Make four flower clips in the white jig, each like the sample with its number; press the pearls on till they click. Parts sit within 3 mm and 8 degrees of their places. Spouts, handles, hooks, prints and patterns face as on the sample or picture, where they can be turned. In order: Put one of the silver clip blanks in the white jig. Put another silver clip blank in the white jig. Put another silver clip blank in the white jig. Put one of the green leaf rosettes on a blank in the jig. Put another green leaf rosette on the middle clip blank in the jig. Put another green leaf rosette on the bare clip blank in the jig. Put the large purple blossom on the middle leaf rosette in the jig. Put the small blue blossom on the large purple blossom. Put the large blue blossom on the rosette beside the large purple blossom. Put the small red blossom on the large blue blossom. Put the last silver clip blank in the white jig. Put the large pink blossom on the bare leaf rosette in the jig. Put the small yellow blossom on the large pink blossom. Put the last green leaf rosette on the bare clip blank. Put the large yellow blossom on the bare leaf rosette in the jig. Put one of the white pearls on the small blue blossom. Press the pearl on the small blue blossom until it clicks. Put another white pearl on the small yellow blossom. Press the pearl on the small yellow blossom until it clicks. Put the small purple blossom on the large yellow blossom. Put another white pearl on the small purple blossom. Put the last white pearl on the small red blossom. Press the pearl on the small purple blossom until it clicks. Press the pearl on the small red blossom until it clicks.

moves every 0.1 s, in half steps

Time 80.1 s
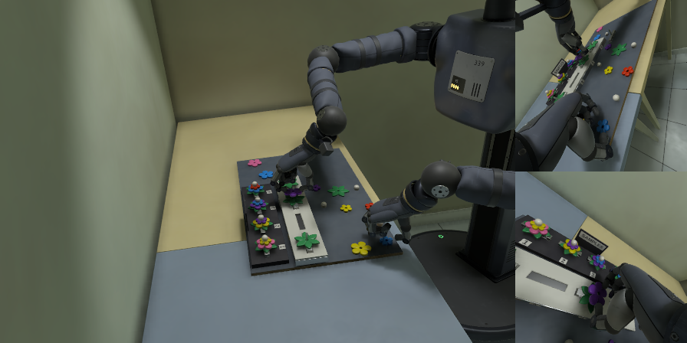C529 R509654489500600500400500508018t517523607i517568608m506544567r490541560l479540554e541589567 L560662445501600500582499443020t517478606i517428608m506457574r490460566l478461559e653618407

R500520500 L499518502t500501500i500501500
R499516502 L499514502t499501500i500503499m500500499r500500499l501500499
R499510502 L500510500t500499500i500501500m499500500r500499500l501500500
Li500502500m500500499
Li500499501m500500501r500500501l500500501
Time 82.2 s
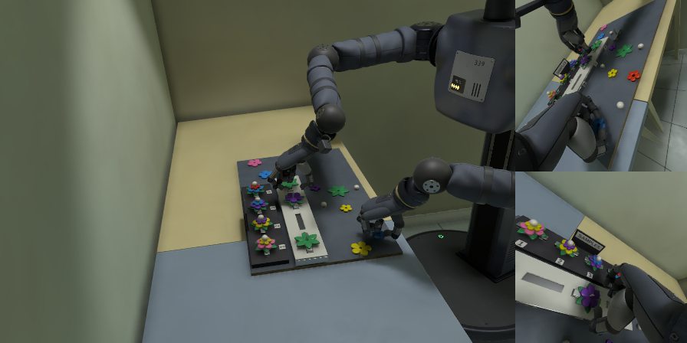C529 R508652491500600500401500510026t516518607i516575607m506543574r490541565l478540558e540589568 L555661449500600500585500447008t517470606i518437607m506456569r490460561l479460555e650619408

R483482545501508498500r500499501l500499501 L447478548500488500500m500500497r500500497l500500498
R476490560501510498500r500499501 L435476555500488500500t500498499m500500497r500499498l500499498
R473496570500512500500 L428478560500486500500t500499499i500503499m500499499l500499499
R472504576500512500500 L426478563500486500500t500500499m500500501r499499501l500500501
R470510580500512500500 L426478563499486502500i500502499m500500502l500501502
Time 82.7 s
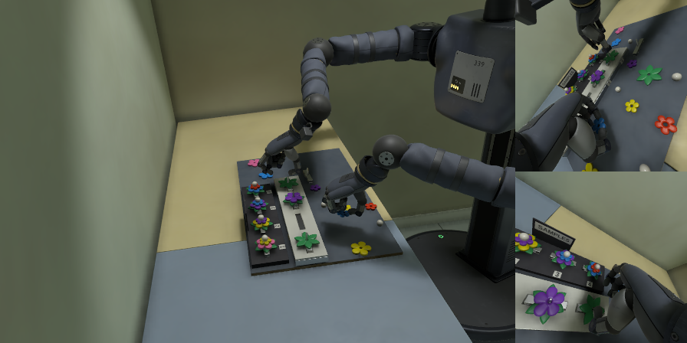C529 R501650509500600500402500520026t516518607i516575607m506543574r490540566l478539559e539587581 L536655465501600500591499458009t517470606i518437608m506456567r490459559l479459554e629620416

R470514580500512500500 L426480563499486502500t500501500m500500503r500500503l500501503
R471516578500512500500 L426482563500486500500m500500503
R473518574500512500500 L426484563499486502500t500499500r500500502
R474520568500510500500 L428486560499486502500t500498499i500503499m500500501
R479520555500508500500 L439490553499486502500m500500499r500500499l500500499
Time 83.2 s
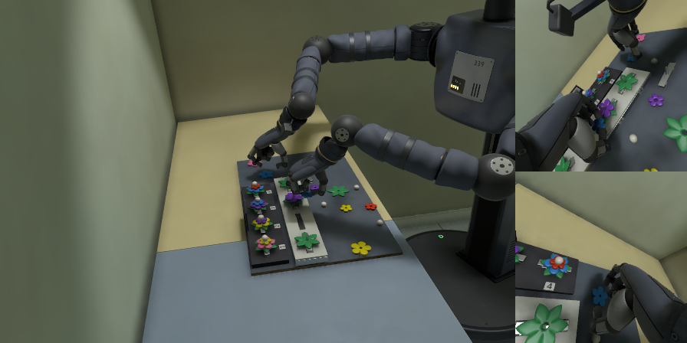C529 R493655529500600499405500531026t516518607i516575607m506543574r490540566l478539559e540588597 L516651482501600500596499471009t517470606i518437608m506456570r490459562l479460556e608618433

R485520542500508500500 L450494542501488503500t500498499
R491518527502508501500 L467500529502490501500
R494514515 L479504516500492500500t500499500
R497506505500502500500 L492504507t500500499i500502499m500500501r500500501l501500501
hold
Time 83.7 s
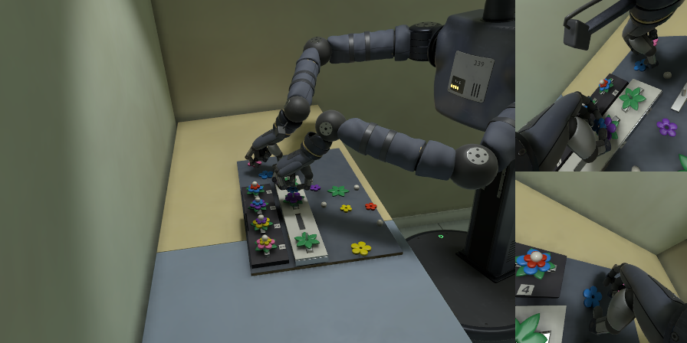C529 R491659535500600500406500535026t516518607i516575607m506543574r490540566l478539559e540590601 L509651487501600500597499478009t517471606i518437608m506456569r490459562l479460556e601616442

Lt500500499m500500502r500500502l501500502
L500500500
R500500500 Lt500499500i500503499
Lr500500499
Lt500498500m500500499l500500499
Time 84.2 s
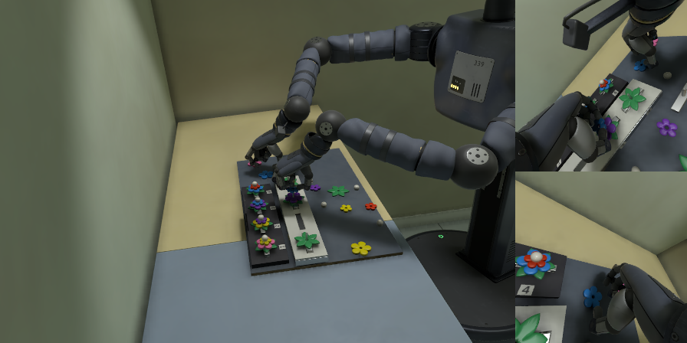C529 R491659535500600500406500535026t516518607i516575607m506543574r490540566l478539559e540590601 L509651487500600500597500477009t517471607i518438608m506456571r490459563l479460557e601617442

Lt500499499
R502502501 Li500502499
R502512501 L500506500500496500500t500500499
R502520501 L500512500500494500500m500500501r500500501l500500501e504500498
R500522500 L502514501i500501500
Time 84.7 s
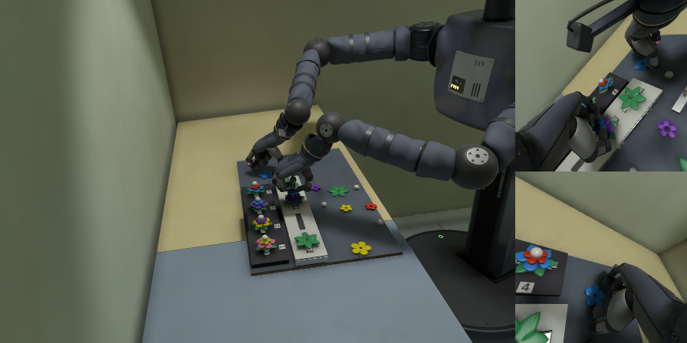C529 R491662535500600500406500535026t516518607i516575607m506543574r490540566l478539559e540591600 L509653487500600500598500480009t517471606i518438607m506457570r491460563l479460557e601617442

R500520500 L500512500m500500502
R500516500 L500514500t500499500i500502500m500500501
R500510500 L500512500
R501506498 L500508500
hold
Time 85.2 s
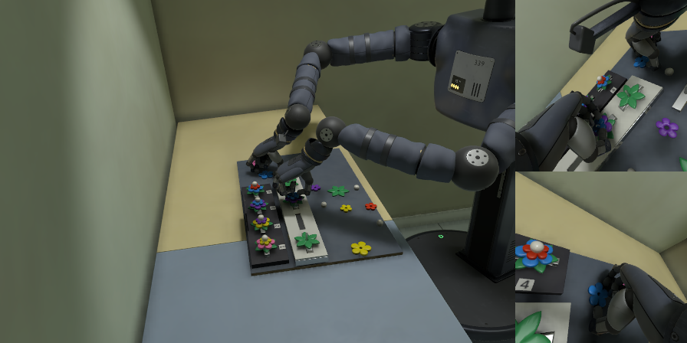C529 R491665535500600500406500535026t516518607i516575607m506543574r490540566l478539559e540593600 L509655487500600500598500480008t517471607i518438608m506457571r491459563l479460557e601618443

hold
Li500501499
Rt500504500i500496501
Rt500505500 Li500501500
Ri500495501 Lt500501500i500499500
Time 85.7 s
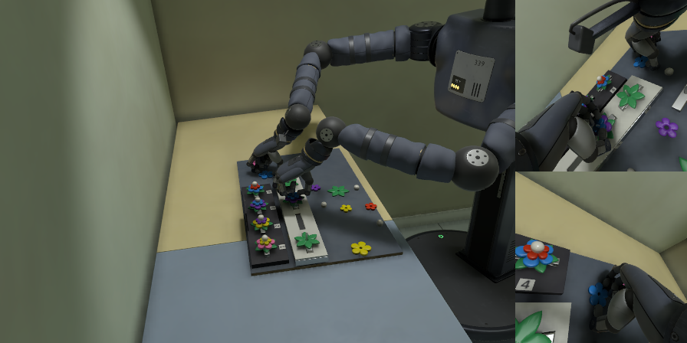C529 R491665535500600500406500535021t516522607i517572608m506543574r490540566l478539559e540593600 L509655487500600500598500480008t517470606i518437608m506457571r491459563l479460557e601618443

Ri501495500 L500502500t500503500i500498500
Lt500504500i500496500
Lt499505501i499495500
Rt500499500i500499500 Lt499505500i499492500m500500501r500500501l500500501
Rt500502499i500497499m500500498r500500498l501500499 Li499493500m500500502r500500502
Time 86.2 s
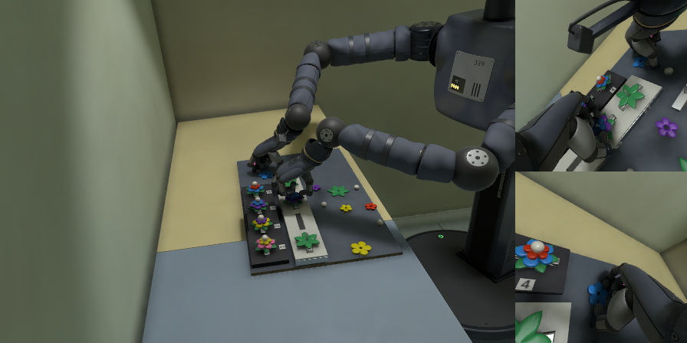C529 R491665535500600500406500535019t516522607i517569607m506543574r490540566l478539559e540593600 L509656488500600500598500480018t517477607i517430608m506457572r491460564l479460558e602618443

Rm500500497r500500497l501501497 Lt500501500l500500502
Rt501503499i501496499m500500497 Li500500499m500500502r500500502
R500500500t501503499i501496499m500500497r500500497 L500498500i500502500
R500494500m500500497r500500497l500500498 L500492500l500501501
R501488498500498500500t500501500i500497500m500500497l500500498 L503484499500498500500
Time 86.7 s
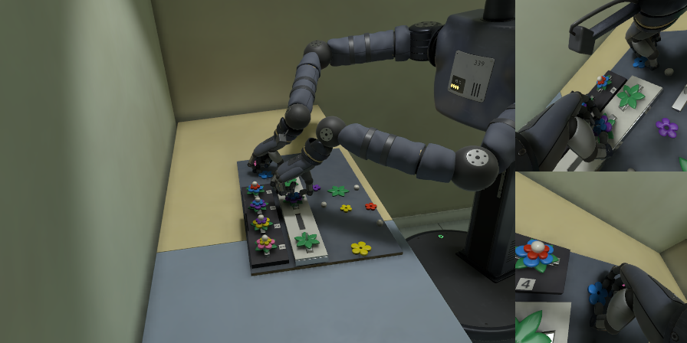C529 R491664535500600500406500535017t517524606i518569607m506544569r490540561l479540556e540593600 L509655487500600500598500480019t517477607i517429608m506457574r491460566l478461560e601618443

R504482493500492500500r500501498 L515480497499492502500
R508478486500484500500 L530480497499486502500
R514474476500478500500 L548488493500482500500
R519472467500474500500 L563494491501480498500
R522472462500472500500 L579502488501480498500
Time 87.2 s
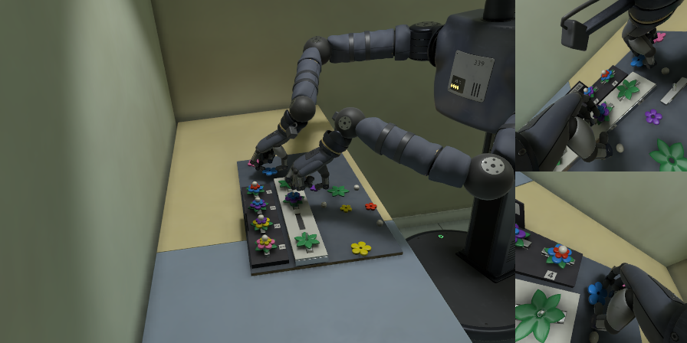C529 R495658529500600500401500517017t517524607i517568608m506544568r490541560l479540555e540590601 L521651486500600500600500495019t517477607i517429608m506457574r491460566l478461560e607620436

R524472459500472500500 L589506487500478500500
R527474458500472500500 L591512486500476500500
R527476458500470500500 L593514487501476498500e548520465
R525478457500470500500 L590516488499478497500
R524482459500472500500 L586518488499478497500
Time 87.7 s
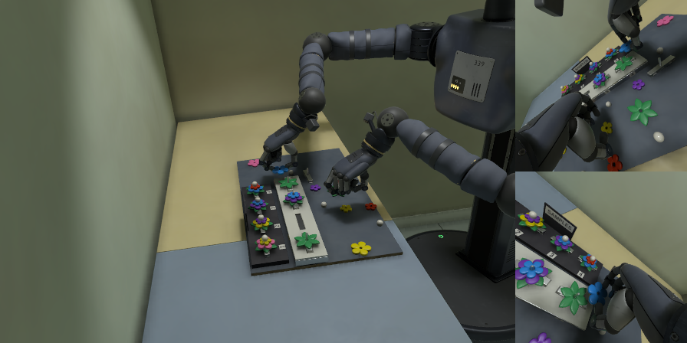C529 R502651517500600500401500489017t517524607i517568608m506544568r490541560l479540555e540586599 L546654482499600500599501517019t517477607i517429608m506457574r491460566l478461560e620626427

R524488463498474499500 L573520490501480498500
R518492469498474499500 L559520490498482499500
R512498479500480500500 L540518495498486499500
R506504490500488500500 L522514499501490498500
R502504497500494500500 L510506499501494498500
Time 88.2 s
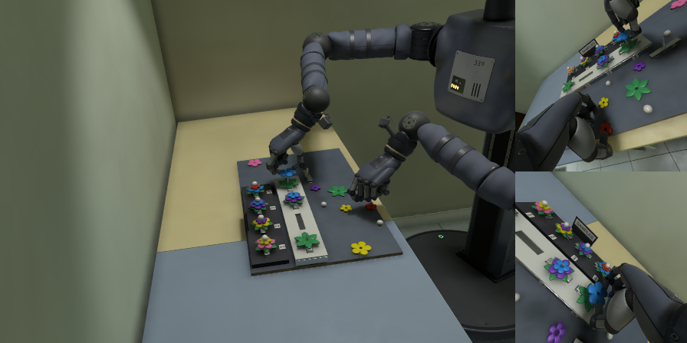C529 R506651511500600500404500471017t517524607i517568608m506544568r490541560l479540555e540586597 L558659481499600500595500531019t517477607i517429608m506457574r491460566l478461560e628631424

hold
L500500500
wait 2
R500508500 L500512500
R500514500 L500524500
R500514500500502500500 L501524498
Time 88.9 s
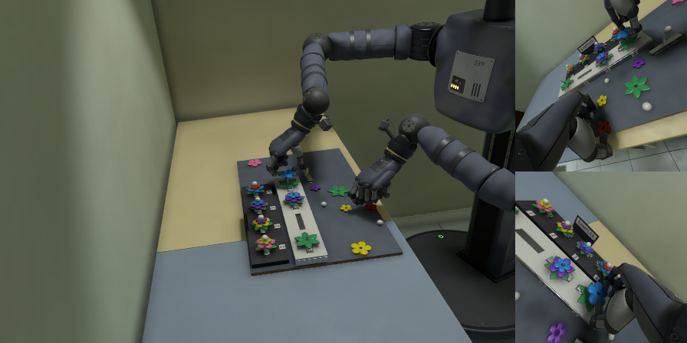C529 R506652511500600500404500471017t517524607i517568608m506544568r490541560l479540555e540587597 L558662480500600500595500531019t517477607i517429608m506457574r491460566l478461560e629633425

R500512500 L503520499
R501516498 L502516501
R500520500 L500512500
R500516500
R500510500
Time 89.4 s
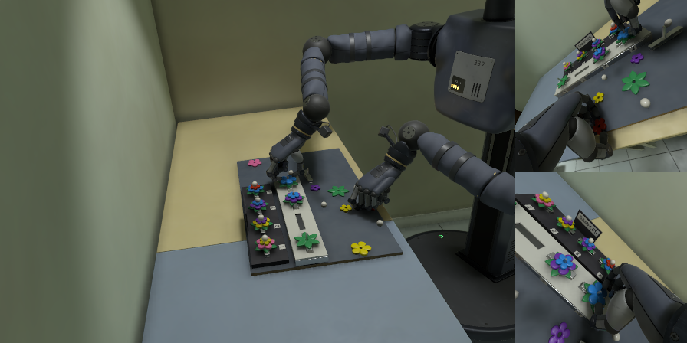C529 R506656511500600500404500472017t517524607i517568608m506544568r490541560l479540555e540589596 L558665480500600500595500531019t517477607i517430607m506457574r491460566l478461560e631634425

hold
hold
hold
Ri500498499 Lt501496500i501504501
Rt500499500i500499500
Rt500498500i500502500 Li500505500
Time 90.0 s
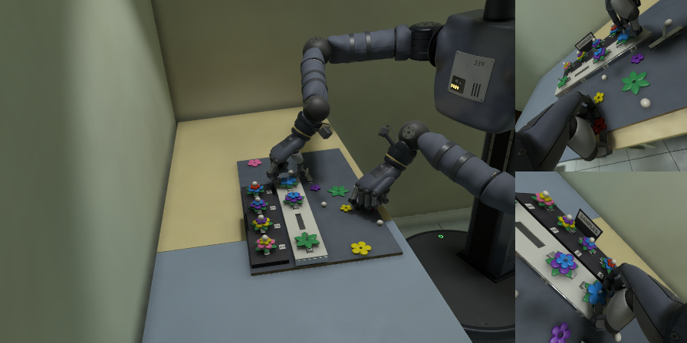C529 R506657511500600500404500472018t517523607i517569608m506544568r490541560l479540555e540589596 L558665480499600500595500531014t517474607i518433608m506457574r491460566l478461560e631634425

Rt500497500i500503500 Lt500497499i500505500
Rt499496501i499505500 Li500503500
Rt499496500i499506500m500500502r500500502l500500502 Lt500498500
Rm500500504
Rm500500505 Lt500500499i500503499m500500499r499500499l501500499
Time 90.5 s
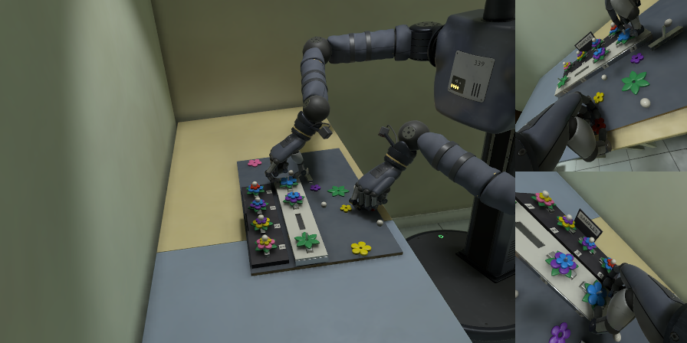C529 R506657511500600500404500472026t516518607i516576608m506543570r490541562l478540556e540589596 L558665480500600500595500531010t517471607i518436607m506457574r491460566l478461560e631634425

Rm500500504r500500502l500500502 Lt500498499i501504499m500500497r499500497l501500497
Rm500500503r500500502
R500496500i500499500r500500502l500500502 L499496502t500497499i500504499m500500497r500500497
R502488501r500500502 L496490502t500497499i500504499m500500497r500500497l501499497
R498484508r500500502 L487482506500502500500m500500497e480486502
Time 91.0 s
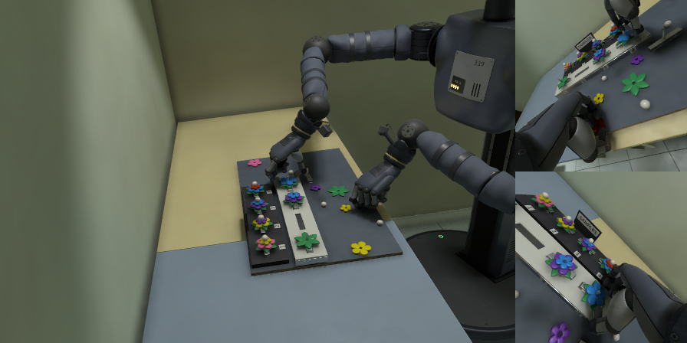C529 R506656511500600500404500472026t516518607i516575608m506543574r490541564l478540558e540589596 L558664481500600500595500531008t517470606i518437607m507457570r490460562l479461557e630634425

R489486519500502500500e502484517 L472478516498504499500m500500497r500500497
R480490535500506500500r500499501l501499501 L454478527500506500500m500500497r500499498l500499498
R471496553500508500500 L439476534500508500500t500499499i500503499m500499498
R463502567500508500500 L427474541500508500500t500500499m500499500r500499500
R457504577500506500500 L419474548499508502500m500500502r500500501l500500501
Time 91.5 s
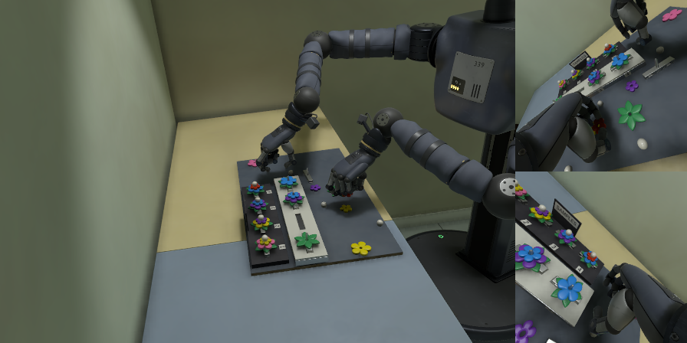C529 R498654524500600500403500477026t516518607i516575608m506543574r490540566l479539559e541586605 L542657489501600500597500525009t517470606i518437608m507456567r490459559l479459554e617630433

R455506580500506500500 L412474551499508502500i500502500m500500503r500500502l500501502
R456506583500508500500 L410476551500508500500m500501503r500500503l500501503e437466560
R456508583500508500500 L411478550502508501500i500502499e440462562
R455510580500508500500 L412480548501508503500
R460512572500508500500 L418486545499506502500t500500501m500500501
